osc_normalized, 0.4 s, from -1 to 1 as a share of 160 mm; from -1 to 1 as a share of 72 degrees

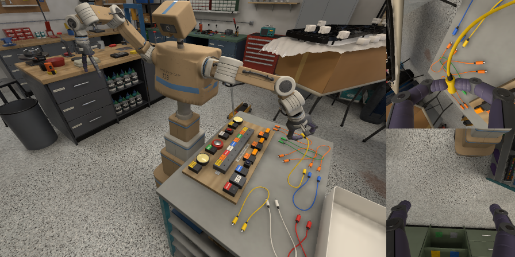R 430 -291 1223, 2 0 -100, 0 100 0, 126, tips 0 -74 146, 0 74 147. L 96 768 1058, -43 41 -81, 47 -66 -58, 7, tips 0 13 129, 0 -11 129. Base. Camera 868 715 1551, -65 -47 -60, -59 81 0

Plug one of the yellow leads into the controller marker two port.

[0.000, 0.000, 0.000, 0.000, 0.000, 0.000, -1.00, 0.000, 0.000, 0.000, 0.000, 0.000, 0.000, 0.068, -0.053, 0.296, 0.185, -0.159, 0.235, 1.00, 0.000, -0.004, -0.006, 0.000, 0.007, -0.013, 0.000, 0.000, 0.000]
